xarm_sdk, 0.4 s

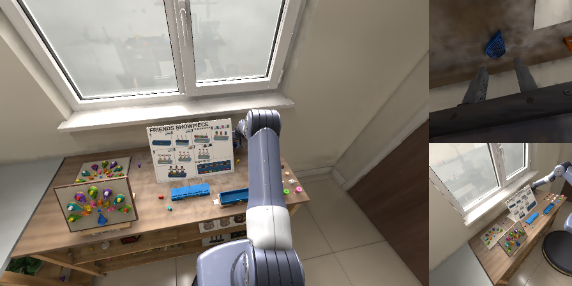R 750 -126 50, 50 2 -86, -4 100 -1, 42. Base. Camera 22 139 785, 69 -12 -71, -17 -98 0
arm.set_servo_cartesian([749.8, -125.8, 49.8, -179.4, 30.3, -177.2])
arm.set_gripper_position(322)
base.move(0.0, 0.0, 0.0)

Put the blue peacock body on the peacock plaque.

arm.set_servo_cartesian([748.5, -126.2, 38.7, -180.0, 30.4, -177.9])
base.move(0.0, -0.2, 0.0)
